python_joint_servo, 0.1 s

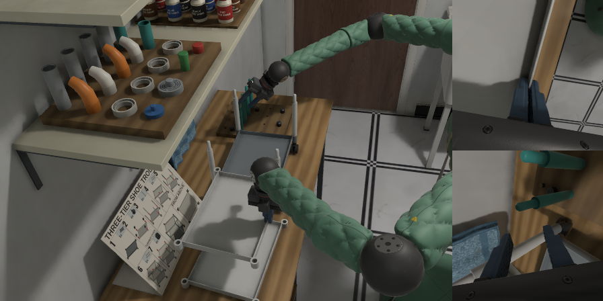R joints 68 49 -80 96 44 -50 -56, 947 -252 201, 68 16 -71, -63 -37 -68, 43. L joints 93 63 -108 112 -95 75 -43, 699 367 203, -1 0 -100, -100 5 1, 3. Torso joints 779. Base. Camera 446 1259 1298, 29 -70 -65, -95 -30 -10
right.servo_j([1.185, 0.849, -1.393, 1.680, 0.760, -0.869, -0.975])
right.gripper.move(0.043)
left.servo_j([1.623, 1.096, -1.892, 1.952, -1.650, 1.307, -0.758])
left.gripper.move(0.003)
torso.move(0.779)
base.move(0.000, 0.000, 0.000)

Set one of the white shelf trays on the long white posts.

right.servo_j([1.197, 0.856, -1.452, 1.684, 0.659, -0.823, -1.041])
left.servo_j([1.692, 1.094, -1.865, 1.983, -1.604, 1.375, -0.726])
left.gripper.move(0.000)
base.move(0.000, 0.000, 0.001)
